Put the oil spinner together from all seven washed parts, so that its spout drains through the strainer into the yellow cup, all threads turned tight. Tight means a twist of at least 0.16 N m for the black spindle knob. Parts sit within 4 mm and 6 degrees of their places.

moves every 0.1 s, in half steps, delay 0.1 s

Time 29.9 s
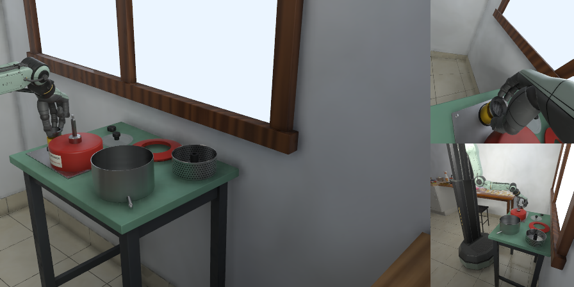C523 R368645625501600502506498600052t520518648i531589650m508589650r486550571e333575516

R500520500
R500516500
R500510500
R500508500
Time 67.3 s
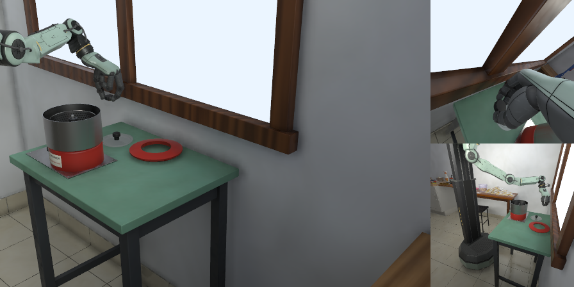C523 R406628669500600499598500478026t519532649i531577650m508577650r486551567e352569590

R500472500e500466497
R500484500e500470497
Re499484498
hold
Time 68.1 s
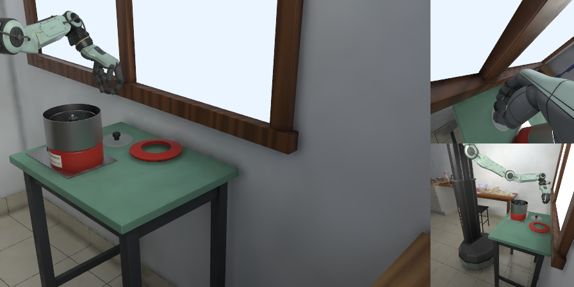C523 R406623670500600499598500478026t519532649i531577650m508577650r486551567e352561590

R493486463
R490482453t502513497m500493497r500501500
R487478445t502515496i498494498m500492497
R484480442500500500500t502516496i498493498m500491497
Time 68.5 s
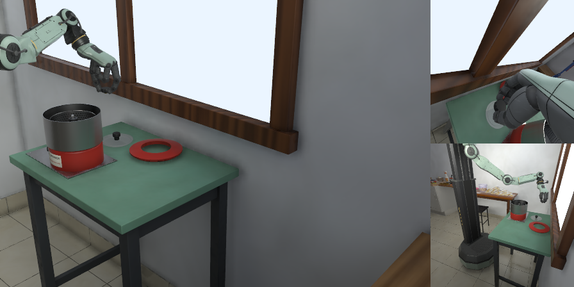C523 R405619662500600500598500478026t520532649i531577650m508577650r486551567e350571584

R484482437500498500500t502517496i498492498
R483482433498494501500
R483484426498492501500
R483486426498484501500
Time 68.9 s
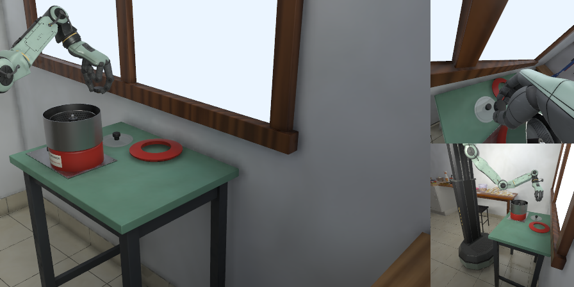C523 R401615648500600500598500481026t520532649i530577650m508577650r486552567e347585572

R485490436498466501500
R487494445497452500500
R488498450497444500500
R490500453500438500500
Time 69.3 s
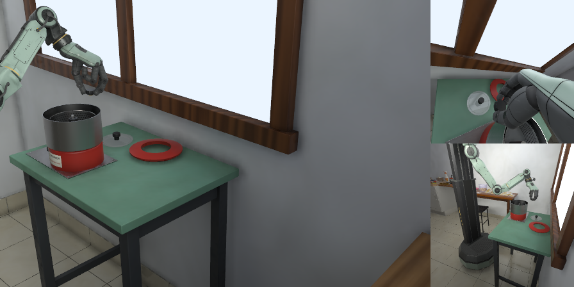C523 R399613634500600500600500510026t520532649i530577650m508577650r486552567e345597558

R491500454500438500500
R490500456500438500500
R489502458500438500500
R490504460500438500500
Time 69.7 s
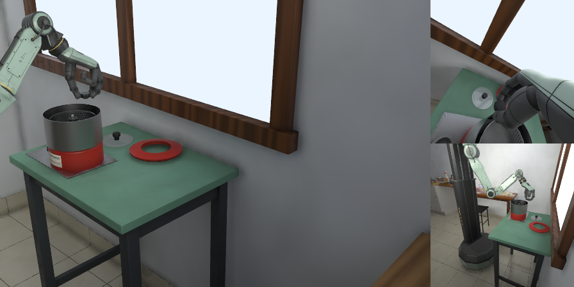C523 R397613624501600500584499555026t520532649i530577650m508577650r486552567e344605542

R490504460500438503500
R490506460500436503500
R491508457500436500500
R490508456500438500500
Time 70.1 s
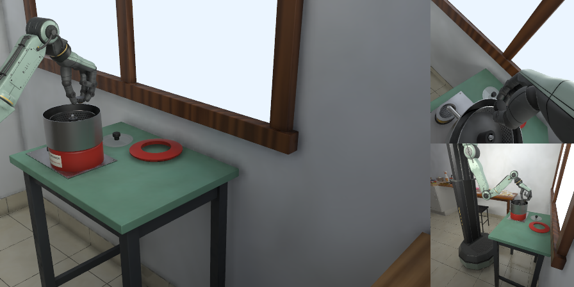C523 R395614615501600500549499587026t520532649i530577650m508577650r486552567e344609531

R490510453498440501500
R490512453498444501500
R492512459498458501500
R492510466500470503500
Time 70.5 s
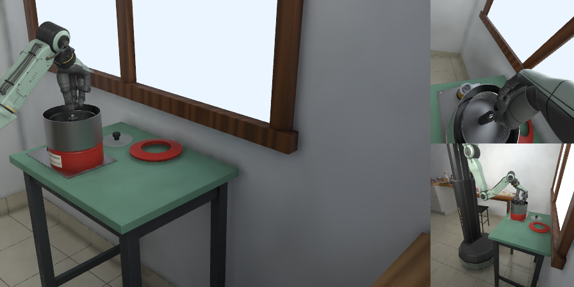C523 R393616605502600501507499600026t520532649i530577650m508577650r486552567e346610524

R496506481500484503500
R500502493498494501500
R500500500
hold
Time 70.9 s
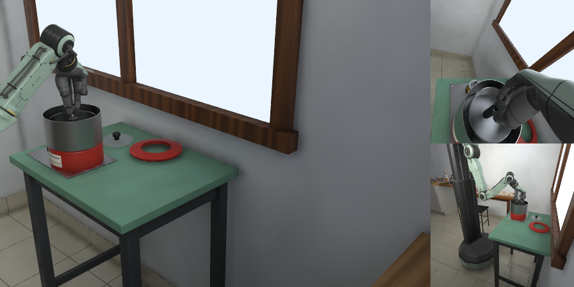C523 R392617601501600501496499600026t520532649i530577650m508577650r486552567e347610522

hold
R501504502499500498500
R500508503500500497500t501517496m499491496
R500510503
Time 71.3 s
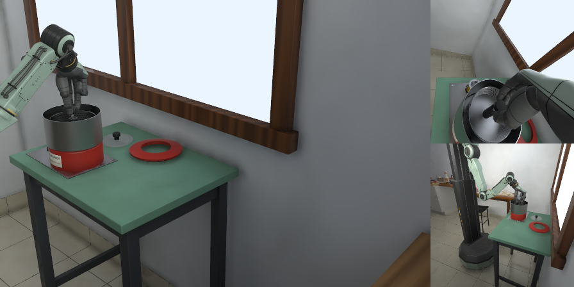C523 R392618602502600501497500600026t520532649i530577650m508577650r486552567e347610523

R501510502
R500510500
R499510498
R500508500
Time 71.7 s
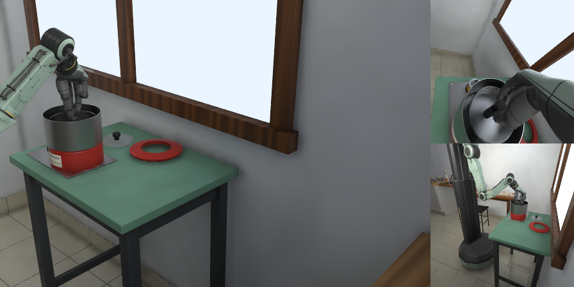C523 R392620602502600501497499600025t519532649i530577650m508576650r486552567e345611522

R500506500500502500500
R500502500499508498500
R502502499499518498500
R502502499500532500500t501512497i500495499m500494498
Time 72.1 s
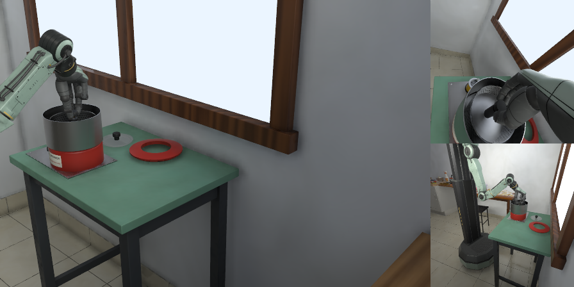C523 R392621602503600500501500600025t519532649i530577650m508576650r486552567e344611521

R500502500500544500500t501514497m500493498
R500502500502548499500t501515496i499493498m500492497
R503502500502550499500t501517496
R503502500499550498500t502517496
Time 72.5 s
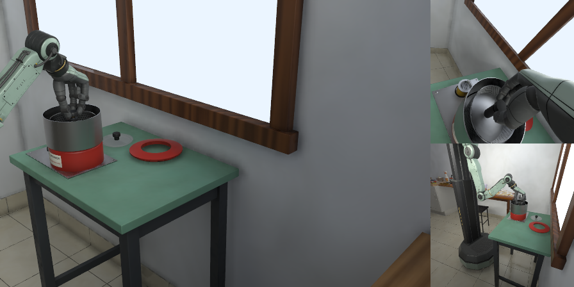C523 R392621602502600500528499596025t519532649i531577650m508577650r486552567e339612518

R501502502499550498500
R503502500500550500500
R502502499500550500500
R502502499499548498500
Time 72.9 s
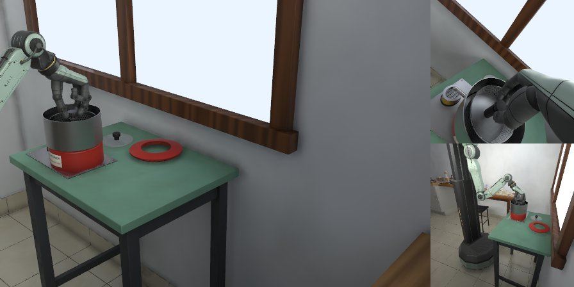C523 R392621602502600499566499575025t519532649i531577650m508577650r486552567e336613517

R500502500499548498500
R503502500500550500500
R503502500500550500500
R502502499498548501500
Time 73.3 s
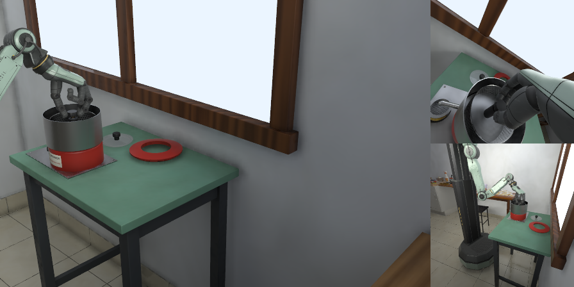C523 R392621602502600499589499546025t519532649i531576650m508576650r486552567e335612520

R502502499497546500500
R503502500499530498500
hold
R502500499
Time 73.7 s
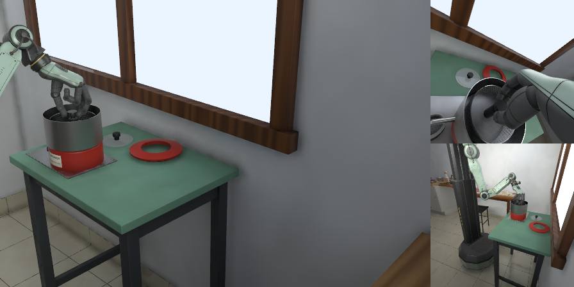C523 R392621602502600498598498520025t518532649i531576650m508576650r486552567e335611526

hold
R502500499500500500500
hold
hold
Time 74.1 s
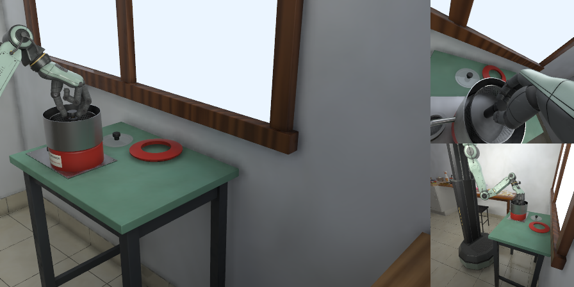C523 R392621602502600498598498519025t519532649i531576650m508576650r486552567e335611526

hold
Rt503515496m500493497
R503500500499498496500t501507499i499497499m500497499
R503496500502498486500t499500500i500501500m499500500
R506492501505498476500t499500500m500501500
R507492500507498470500t500501499i500502500m500502500
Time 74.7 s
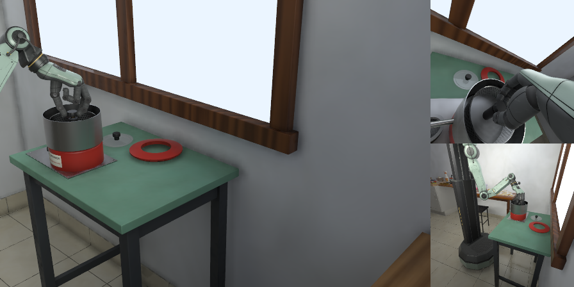C523 R392621602509600499598491519029t519529650i530577650m508576650r486552567e334611524

R508490501508498467500t500502499
R508490501509498468500t500504499i500503500m500503500
R508492504508498474500t500504499i500506500m500507500r500499502
R515496514504498485500t501505498i500509500m500509500r500498506
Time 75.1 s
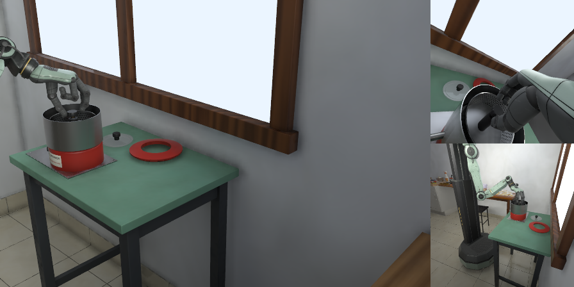C523 R394618602531595506593469519041t518519650i530579650m508579650r486552567e330613516

R521500525t502504498i500511500m500511500r500497508
R530500527500500497500t504506498i500510500m500510500r500498508
R537502523t505511499r500499506
R540504510t502515499r500500504
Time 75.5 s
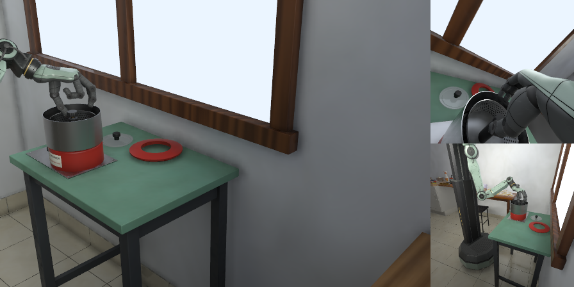C523 R398618607535593507592465518064t522509648i530592650m508592650r487549576e331613518

R538502494t497515499
R530500480t495510500
R521500475t493505500
R507502472t493500501
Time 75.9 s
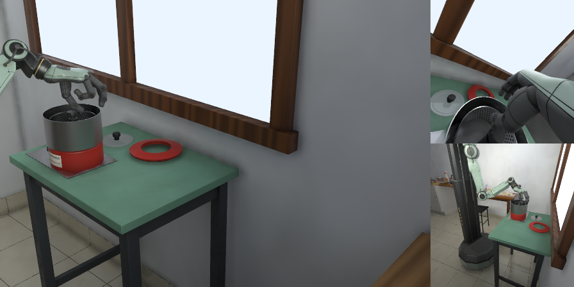C523 R405618606535593507592464517048t523527647i530593650m508594650r487549579e332612520

R494502472t495496501
R482502476t496493501
R471504481t497490501
R465504493t499488501
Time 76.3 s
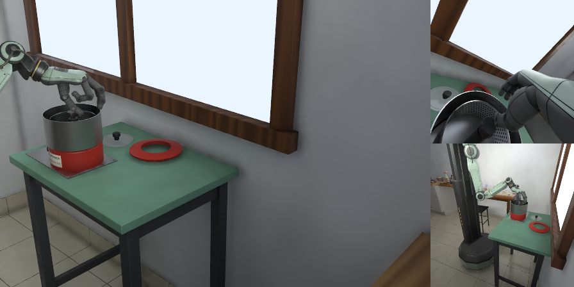C523 R404618600536593507591464518045t517529648i530593650m508594650r487549579e331613515

R464504505t502485501
R469504518t505485501
R476502528t509488501
R491502534t512493501
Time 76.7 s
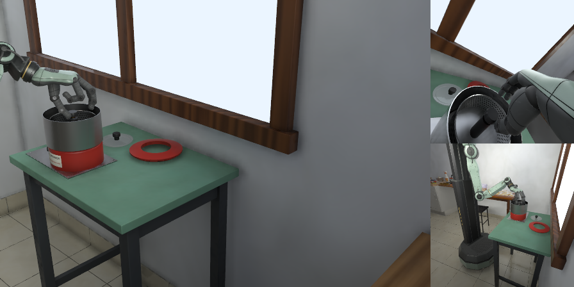C523 R397618601536593506591464518060t510515648i530593650m508594650r487549579e329613512

R505502534t512499501
R519502529t510504501
R528500521t507508501
R534500509t503511501
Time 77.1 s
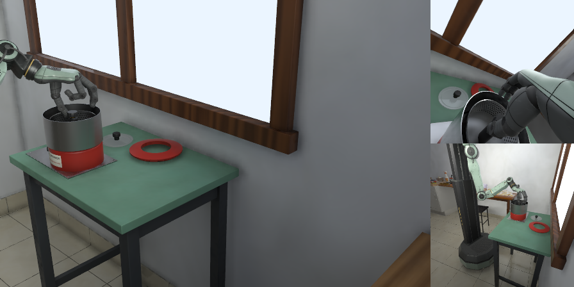C523 R398618607535593506592464518068t524506649i530593650m508594650r487549579e330613518

R535500497t499513500
R529500486t496512500
R522500476t494510499
R509502468t491505499
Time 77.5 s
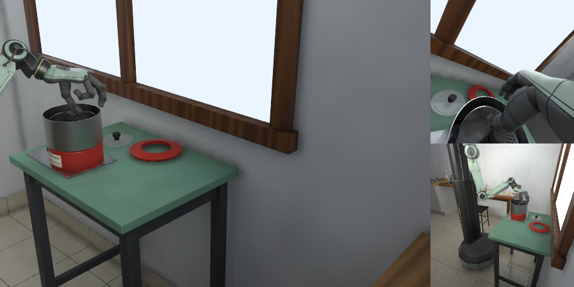C523 R405618607535593507592464518054t530520649i530593650m508594650r487549579e332612520

R495504466t489500499
R480504473t488495500
R471504481t490491501
R465504493t493487501
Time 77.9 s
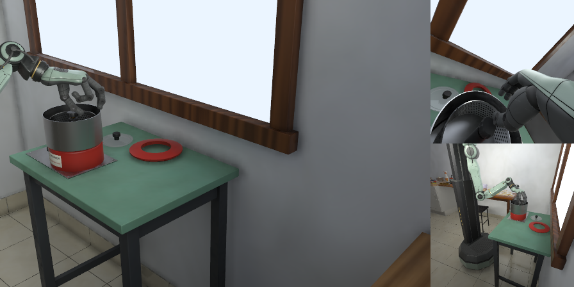C523 R404618600536593507592464517044t518530647i530593650m508594650r487549579e331613515

R464504505t498485501
R467504517t502484501
R477504527t507487501
R491502532t510492502
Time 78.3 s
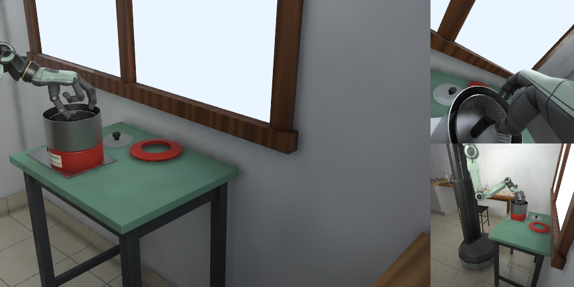C523 R397618601536593507591464518059t509516647i530593650m508594650r487549579e329613512

R504502532t512498502
R517502530t512503501
R529500523t510508501
R536502511t506513500
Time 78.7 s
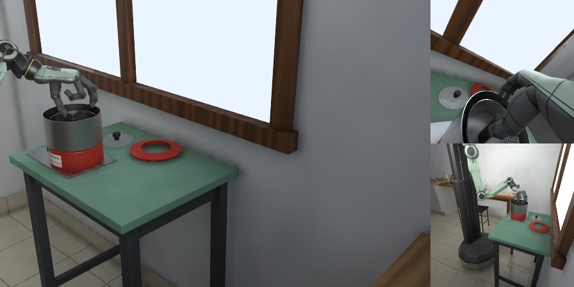C523 R397618606535593506592464518070t519504649i530593650m508594650r487549579e330613518

R536502498t501515500
R531500485t496514500
R521500475t494510500
R508502467
